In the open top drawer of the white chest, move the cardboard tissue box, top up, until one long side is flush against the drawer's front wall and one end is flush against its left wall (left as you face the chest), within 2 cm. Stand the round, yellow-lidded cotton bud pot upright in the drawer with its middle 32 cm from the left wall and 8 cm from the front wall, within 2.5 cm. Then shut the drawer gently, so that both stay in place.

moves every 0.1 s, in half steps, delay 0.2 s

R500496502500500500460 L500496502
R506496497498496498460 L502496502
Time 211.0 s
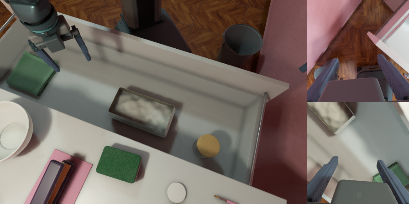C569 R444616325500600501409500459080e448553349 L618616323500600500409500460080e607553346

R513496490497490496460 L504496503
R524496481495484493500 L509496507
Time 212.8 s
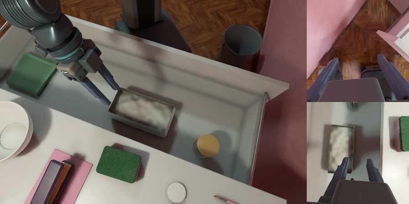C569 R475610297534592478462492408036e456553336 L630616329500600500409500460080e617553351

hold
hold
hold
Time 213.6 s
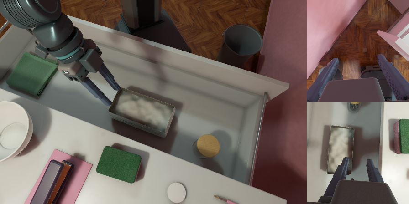C569 R476610297534591478463491408036e456553336 L630616329500600500409500460080e617553351

R500500502 L500498502
R500508502e500510498 L500508502e500510500
R500518502e500522500 L500520502e500522500
R500530502e500534500 L498532502e500534500
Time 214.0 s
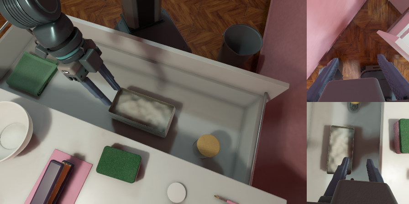C569 R476610297534591478463491408036e456553336 L630616329500600500409500460080e617553351

R500542502e502540498 L498542502e500540500
R500550502e505544495 L500550500e500544498
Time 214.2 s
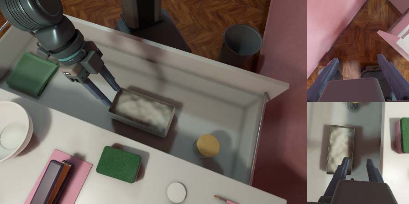C569 R476613297534591478463491408036e456555336 L630618329500600500409500460080e617555351

R500554502e505544493 L500554500e500544498
R498552502e503544496 L500554502e500544500
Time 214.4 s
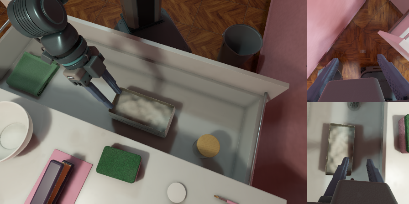C569 R476616297534591478463491408036e456560336 L630621329500600500409500460080e617560351

R498552502e501544496 L500554502e500544500
R500550502e500544498 L500554502e500544500
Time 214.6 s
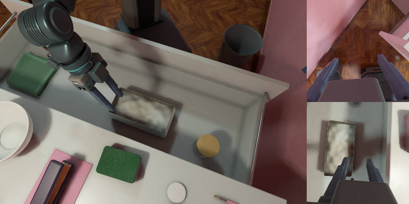C569 R476621297533592478463491408036e457565336 L630626329500600500409500460080e617565351

R500548502e500544498 L500552502e500544500
R500550502e500544498 L500554502e500544500
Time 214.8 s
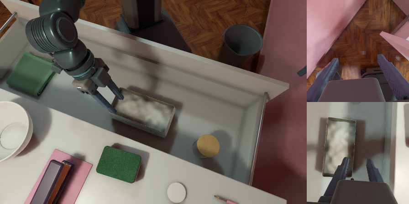C569 R476628297533592479463492408036e457570336 L630633329500600500409500460080e617570351

R500548502e500544498 L500552502e500544500
R500550502e502544498 L498552502e500544500
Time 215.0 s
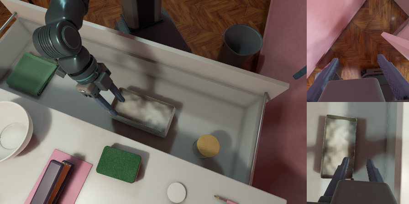C569 R476633297533592478463492408036e457575336 L630638329500600500409500460080e617575351

R498550502e500544498 L498552502e500544500
R500550502e499544496 L500552500e500544500
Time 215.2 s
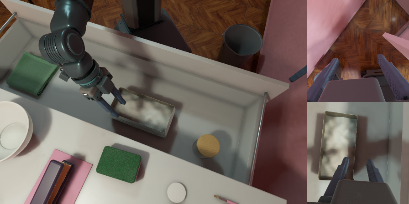C569 R476638297533592478463492408036e457580336 L630643329500600500409500460080e617580351

R500550500e501544496 L500554500e500544498
R500550500e500544498 L500552502e500544500
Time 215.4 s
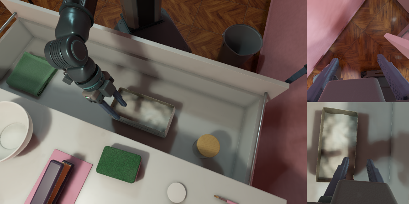C569 R476643297533592478463492408036e457585336 L630648329500600500409500460080e617585351

R500542502e498544500 L500546502e500544500
R500532502e494540503 L500536502e500540500
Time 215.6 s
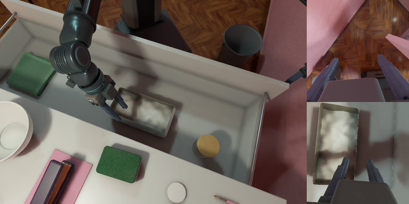C569 R476648297533592478463492408036e457590336 L630653329500600500409500460080e617590351

R498518502e496524501 L500520502e500524500
hold
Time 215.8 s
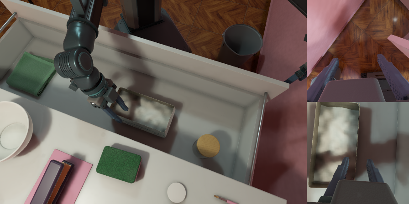C569 R476652297533592478463492408036e457595336 L630658329500600500409500460080e617595351

hold
hold
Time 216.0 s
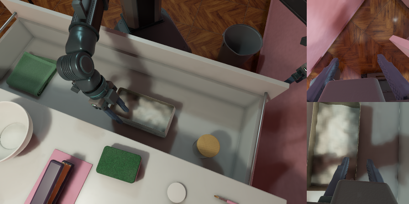C569 R476655297534591478463491408036e456598336 L630660329500600500409500460080e617598351

R500504500e500508498 L500504500e500508500
R500520500e500522498 L500520500e500522500
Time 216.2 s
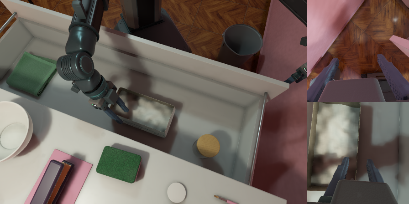C569 R476655297534591478463491408036e456598336 L630661329500600500409500460080e617598351

R500536502e502538498 L498536502e500538500
R500544502e502544498 L498544502e500544500
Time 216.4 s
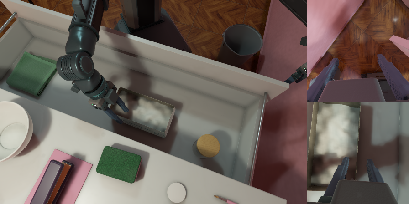C569 R476656297534591478463491408036e456598336 L630661329500600500409500460080e617598351

R500542502e500544498 L500542502e500544500
R500530502e500534498 L500530500e500534500
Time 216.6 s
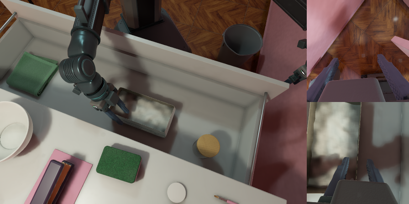C569 R476660297534591478463491408036e456602336 L630665329500600500409500460080e617602351

R500512502e500516498 L500514500e500516500
hold
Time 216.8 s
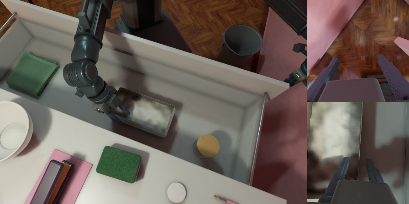C569 R476665297534591478463491408036e456607336 L630670329500600500409500460080e617607351

L500494502
hold
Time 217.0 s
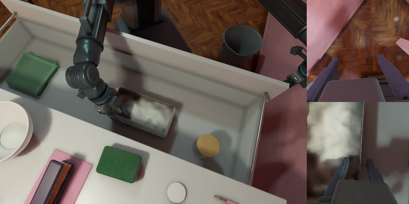C569 R476667297534591478463491408036e456610336 L630673329500600500409500460080e617610351

L500496502
R500496500500500500471
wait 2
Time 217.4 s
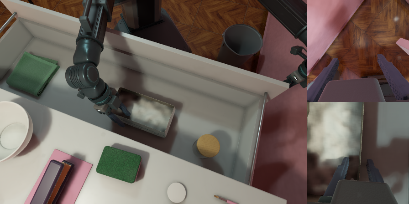C569 R476667297534591477463491408036e456609336 L630672329500600500409500460080e617609351

hold
hold
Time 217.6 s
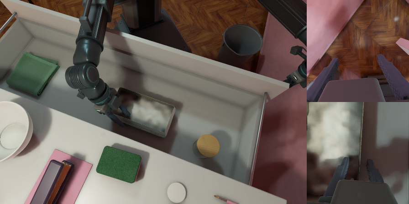C569 R476667297534591478463491408036e456609336 L630672329500600500409500460080e617609351

hold
hold
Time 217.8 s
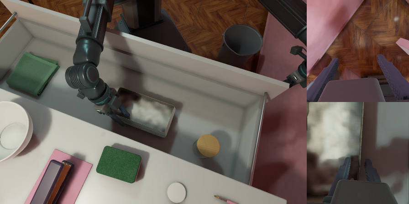C569 R476667297534591478463491408022e456609336 L630672329500600500409500460080e617609351

hold
hold
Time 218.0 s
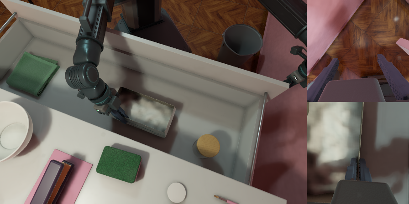C569 R476667297534591478463491408006e456609336 L630672329500600500409500460080e617609351

hold
R517496506
R536496511
R561496518
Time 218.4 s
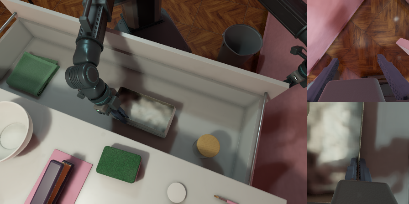C569 R476667297534591478463491408005e456609336 L630672329500600500409500460080e617609351

R576496522
R590496526
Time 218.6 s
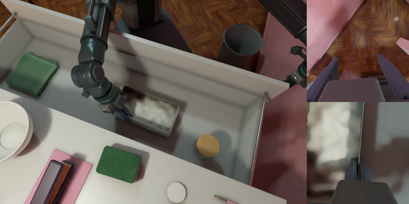C569 R481667299534591478463491408006e459609337 L630672329500600500409500460080e617609351

R594496526
R599496527
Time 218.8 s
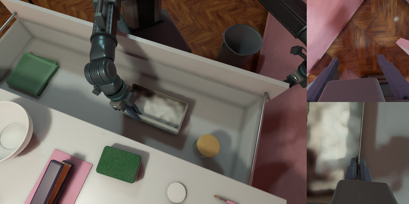C569 R488667300534591478463491408006e466609339 L630672329500600500409500460080e617609351

R598496525
R600496521
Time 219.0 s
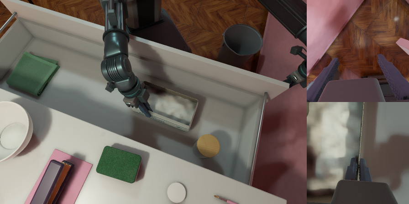C569 R500667304534591478463491408006e475609342 L630672329500600500409500460080e617609351

R599496513
R597496501
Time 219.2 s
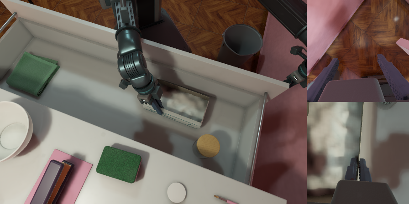C569 R511667306534591477463491408006e483609344 L630672329500600500409500460080e617609351

R593496489
R584496483
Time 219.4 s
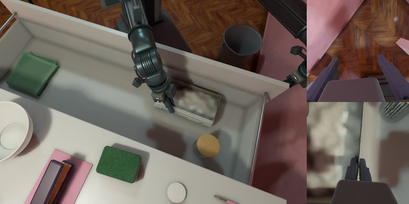C569 R522667307534591477463491408006e493609346 L630672329500600500409500460080e617609351

R570496482
R556496484
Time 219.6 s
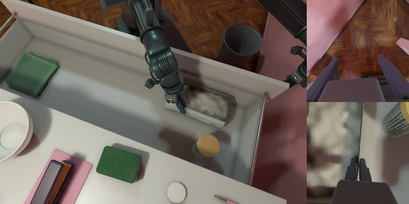C569 R530667306534591477463491408005e501609344 L630672329500600500409500460080e617609351

R547496490500500498500
R536496495
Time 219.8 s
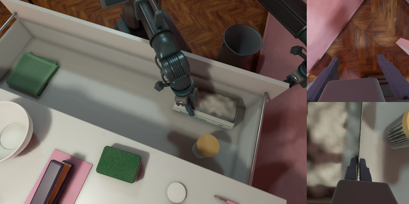C569 R539667303534592478463491408006e508609341 L630672329500600500409500460080e617609351

R528496498
R522496501500500500500
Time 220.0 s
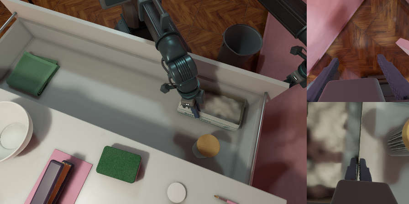C569 R543667302534591478463492407006e512609339 L630672329500600500409500460080e617609351

R520496501
hold
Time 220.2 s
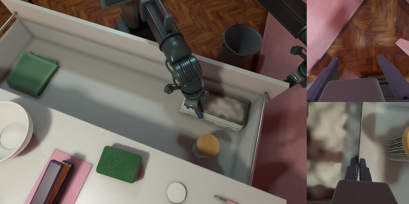C569 R546667301534591478463491407006e515609338 L630672329500600500409500460080e617609351

R505494505
hold
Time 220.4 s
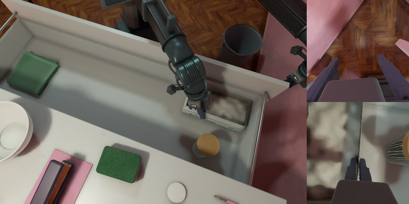C569 R547667301534592478463492407006e517609338 L630672329500600500409500460080e617609351

hold
hold
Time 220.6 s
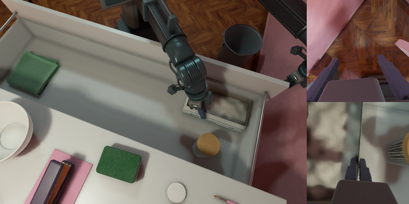C569 R548667301534592478463491407006e517609338 L630672329500600500409500460080e617609351

R500496502
hold
R498496502
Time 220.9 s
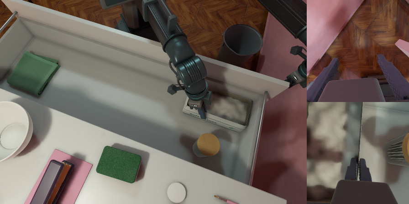C569 R548667301534591478463491407006e517609338 L630672329500600500409500460080e617609351

hold
R500496502
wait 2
R498496502
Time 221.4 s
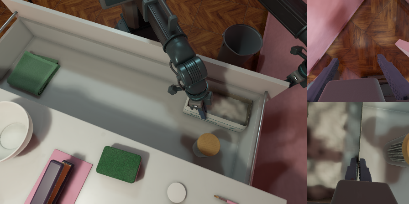C569 R548667301534592478463492407006e517609337 L630672329500600500409500460080e617609351

R498496502500500500517
hold
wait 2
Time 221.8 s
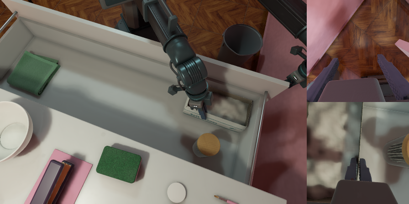C569 R549667301534592479464492407005e517609337 L630672329500600500409500460080e617609351

hold
hold
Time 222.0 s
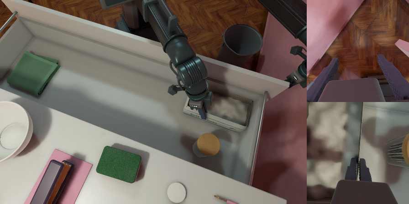C569 R549667301534592478464492407011e517609337 L630672329500600500409500460080e617609351

hold
hold
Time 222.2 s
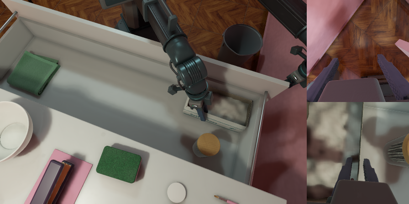C569 R548667301534592478463492407022e517609337 L630672329500600500409500460080e617609351

R498490502495500495500
R497480504490500487500
R497470504487500480500
R498462502484502474500
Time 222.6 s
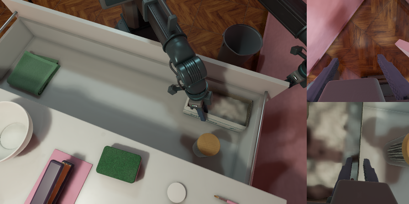C569 R548667301535591477463491407022e517609338 L630672329500600500409500460080e617609351

R498454502482502472500
R498450498482500470540
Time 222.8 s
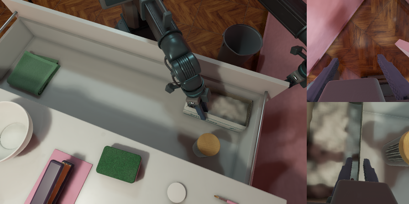C569 R548664301542587473463489408022e513609341 L630672329500600500409500460080e617609351

R486452486486506474540
R472460471493516477540
